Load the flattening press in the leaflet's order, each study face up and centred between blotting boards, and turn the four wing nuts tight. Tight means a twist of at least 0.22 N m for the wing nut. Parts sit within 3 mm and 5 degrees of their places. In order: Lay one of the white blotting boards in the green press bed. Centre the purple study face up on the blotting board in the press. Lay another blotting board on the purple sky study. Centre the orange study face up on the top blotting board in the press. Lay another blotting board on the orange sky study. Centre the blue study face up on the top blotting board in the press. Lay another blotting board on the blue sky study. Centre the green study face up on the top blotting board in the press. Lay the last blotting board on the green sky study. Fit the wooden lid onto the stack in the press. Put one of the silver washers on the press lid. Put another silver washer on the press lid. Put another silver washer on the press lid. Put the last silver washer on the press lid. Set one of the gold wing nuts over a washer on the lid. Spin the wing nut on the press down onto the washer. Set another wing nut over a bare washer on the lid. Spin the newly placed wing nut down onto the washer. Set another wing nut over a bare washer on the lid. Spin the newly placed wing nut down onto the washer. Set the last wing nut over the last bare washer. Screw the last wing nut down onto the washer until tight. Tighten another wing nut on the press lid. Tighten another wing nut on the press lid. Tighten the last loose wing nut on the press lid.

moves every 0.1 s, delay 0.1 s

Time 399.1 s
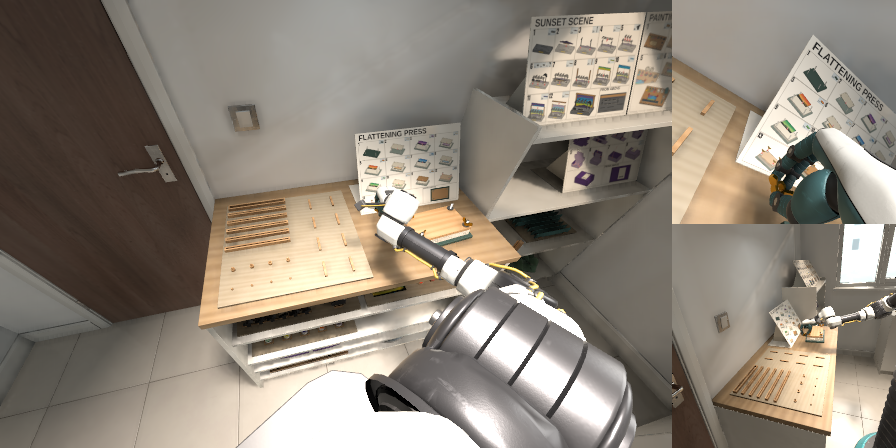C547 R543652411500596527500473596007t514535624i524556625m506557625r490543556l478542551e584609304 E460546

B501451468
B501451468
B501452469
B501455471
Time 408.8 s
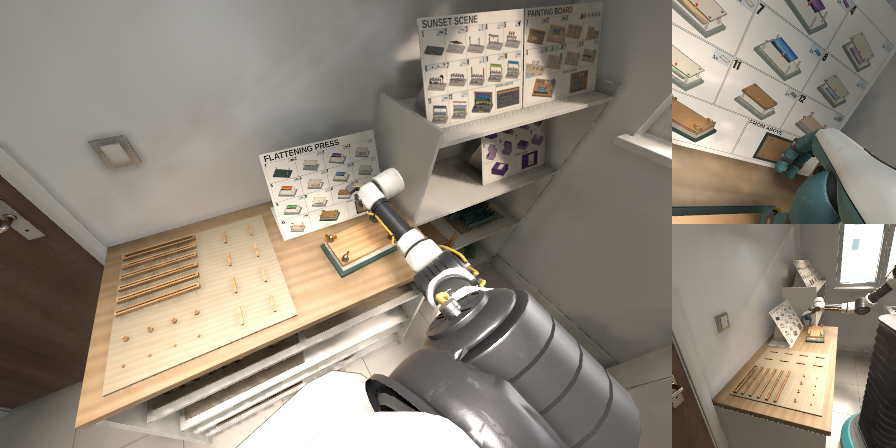C547 R536660421500600500493500600043t517514625i523571625m506572625r490540566l479539560e558613318 E460546

R520498494t498509499
R518498487t495507499
R512499481t493504499
R505500478t492499500
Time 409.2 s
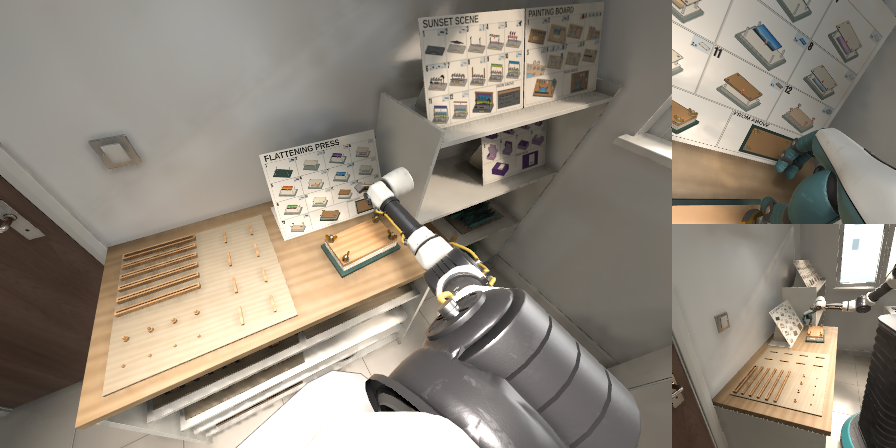C547 R543660421500600500493500600030t522526624i523571625m506572625r490540566l479539560e565611317 E460546

R496500478t492494501
R488501481t494490502
R480500490t497490501
R478499499t500491501
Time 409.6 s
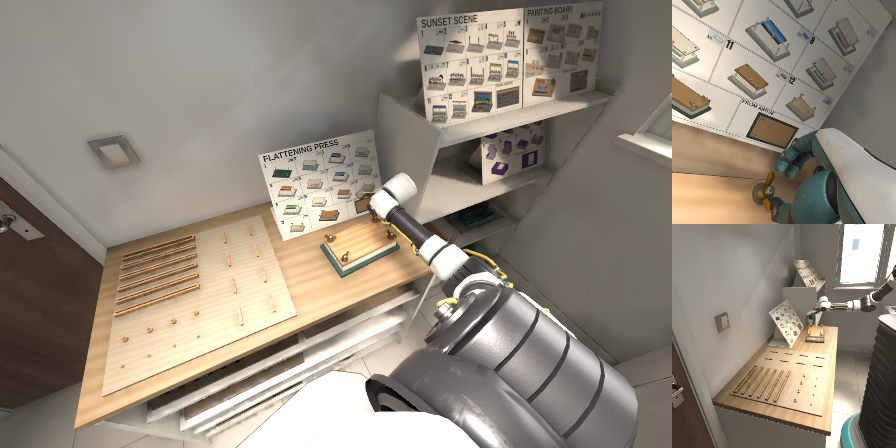C547 R543660414500600500493500600028t512529623i523571625m506572625r490540566l479539560e571611312 E460546

R481498508t503494501
R486498514t505497501
R495498518t506501500
R503498519t506504500
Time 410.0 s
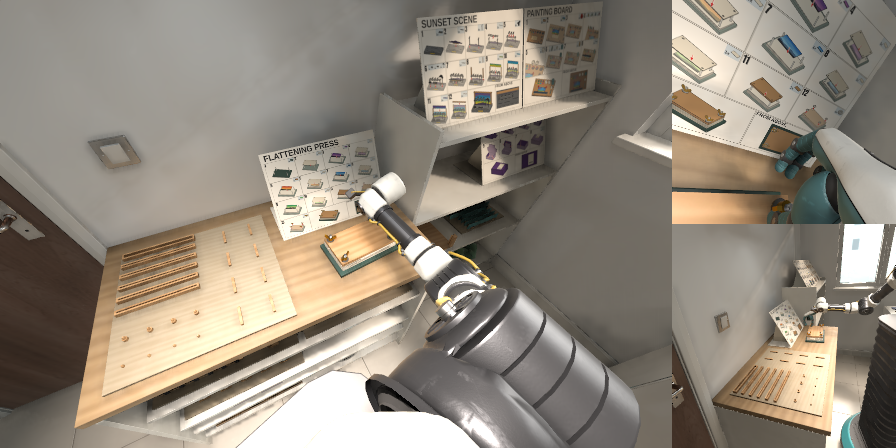C547 R535661416500600500493500600041t510516625i523571625m506572625r490540566l479539560e562614315 E460546

R510498515t505506500
R516498510t503509499
R520498501t500509499
R520498494t497508499
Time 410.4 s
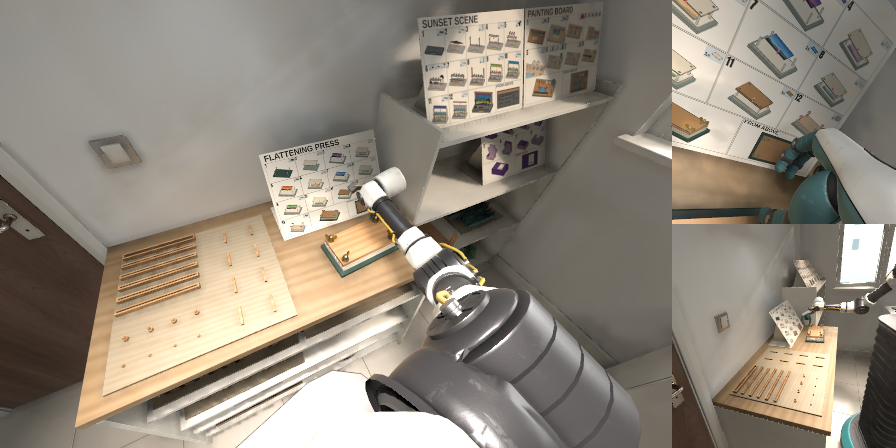C547 R538661422500600500493500600040t520517625i523571625m506572625r490540566l479539560e559612319 E460546

R517498485t495506499
R511499480t493502500
R502500477t491498500
R494500478t491492501
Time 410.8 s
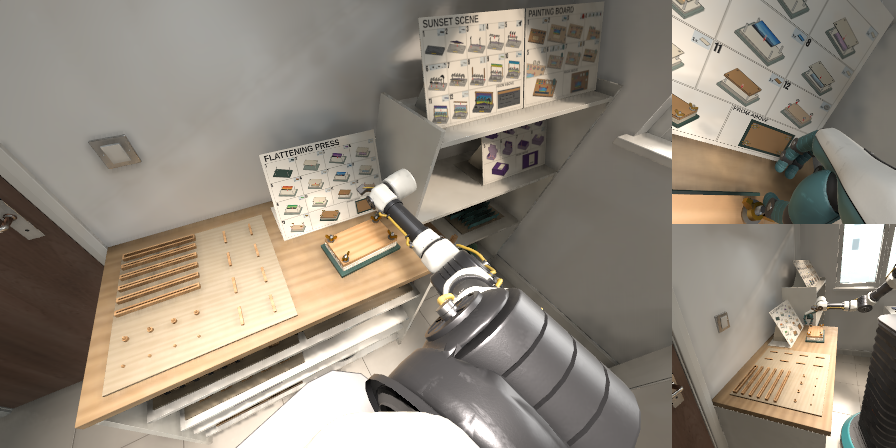C547 R544660419500600501493499600027t521529623i523571625m506572625r490540566l479539560e568611315 E460546

R486501484t494490502
R480499492t499490502
R479499502t502493501
R482498509t504495500
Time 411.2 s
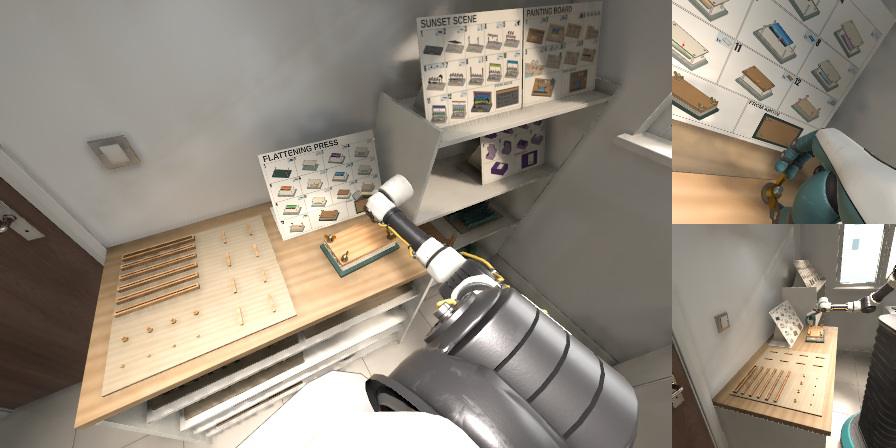C547 R539661413500600500493500600034t509523624i523571625m506572625r490540566l479539560e569613312 E460546

R489499515t506498500
R495498517t507501500
R499498512t507505500
R500497504t506509500
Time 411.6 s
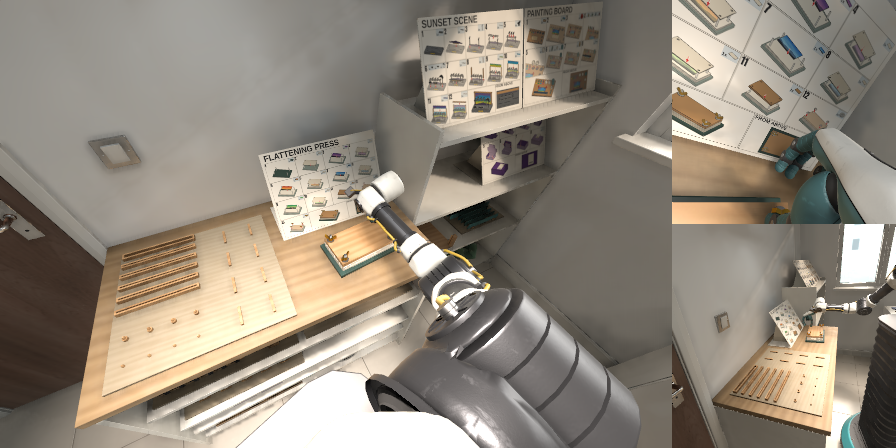C547 R535661418500600500493500600044t512513624i523571625m506572625r490540566l479539560e560614316 E460546

R499491498t505512500
R500484493t503514499
R512476486t502514499
R525475481t500509499
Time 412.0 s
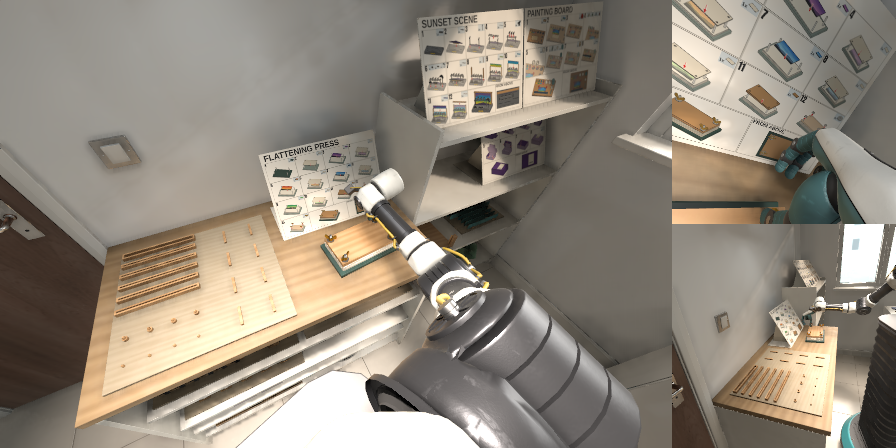C547 R535659418500600500493500600039t518518625i523571625m506572625r490540566l479539560e561613316 E460546

R522482485t498503500
Rt497497500
Rt498496500
hold
